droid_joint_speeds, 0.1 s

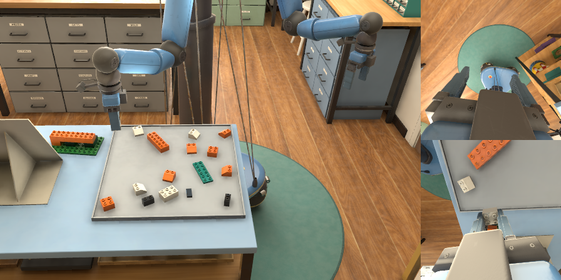R joints 76 7 106 0 -114 -135, 174 -592 955, 0 0 -100, 85 -52 0, 30. L joints 0 21 92 0 -113 0, 551 217 983, 0 0 -100, 0 -100 0, 94. Torso joints 771. Base. Camera 1158 -1093 1698, -58 55 -60, 67 74 2

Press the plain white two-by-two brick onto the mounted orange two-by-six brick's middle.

[0.41, 0.41, -0.43, -0.03, 0.01, 0.20, 0.78, 0.00, 0.00, 0.00, 0.00, 0.00, 0.00, 0.00, 0.000, 0.000, 0.000, 0.00]
